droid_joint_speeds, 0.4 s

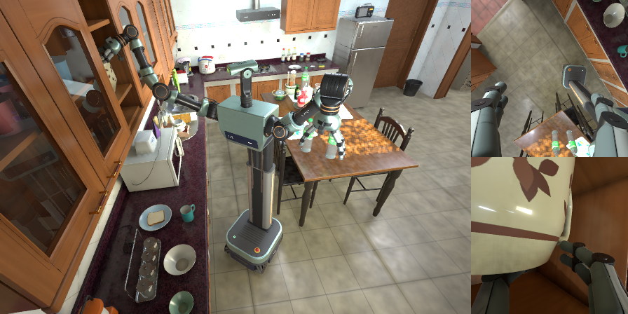R joints 122 39 56 17 -110 -123, 484 -599 986, 93 -14 -33, 8 98 -18, 32, tips 0 -25 145, 12 24 147, -12 24 147. L joints 15 138 83 137 -110 85, 324 497 749, 0 0 -100, 0 -100 0, 126, tips 0 75 145, 12 -74 147, -12 -74 147. Torso joints 886. Camera 1044 650 1256, -63 -48 -61, -57 82 -6

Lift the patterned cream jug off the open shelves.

[-0.01, -0.02, -0.01, -0.10, -0.12, -0.03, 0.75, 0.000, 0.000, 0.000, 0.000, 0.000, 0.000, 0.000, 0.000, 0.000, -0.01, 0.00, -0.01, 0.00, 0.00, 0.00, 0.00, 0.000, 0.000, 0.000, 0.000, 0.000, 0.000, 0.000, 0.000, 0.000, 0.000]
